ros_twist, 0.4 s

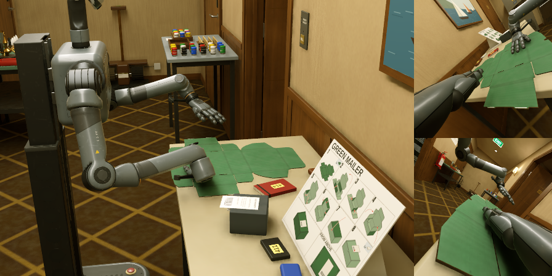R 428 -90 753, -2 36 -93, 11 93 36, 30, tips 58 103 74, 33 144 95, 6 156 98, -22 147 93. L 515 306 844, 16 -23 -96, -57 77 -28, 28, tips 58 -103 74, 33 -142 97, 6 -153 101, -22 -144 97. Base. Camera 252 -1782 1605, 12 93 -36, 99 -14 -2

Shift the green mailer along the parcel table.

right_twist: {linear: {x: -0.144, y: 0.001, z: 0.001}, angular: {x: 0.00, y: 0.00, z: 0.01}}
right_gripper: {position: 0.025}
right_thumb: {thumb_x: 0.000, thumb_y: 0.000, thumb_z: 0.000}
right_index: {index_x: 0.002, index_y: -0.002, index_z: 0.003}
right_middle: {middle_x: 0.000, middle_y: -0.007, middle_z: 0.003}
right_ring: {ring_x: 0.001, ring_y: -0.007, ring_z: 0.004}
left_twist: {linear: {x: 0.025, y: 0.004, z: -0.064}, angular: {x: -0.06, y: -0.05, z: -0.12}}
left_gripper: {position: 0.028}
left_thumb: {thumb_x: 0.000, thumb_y: 0.000, thumb_z: 0.000}
left_index: {index_x: 0.000, index_y: 0.000, index_z: 0.000}
left_middle: {middle_x: 0.000, middle_y: 0.000, middle_z: 0.000}
left_ring: {ring_x: 0.000, ring_y: 0.000, ring_z: 0.000}
cmd_vel: {linear: {x: 0.000, y: 0.000}, angular: {z: 0.000}}
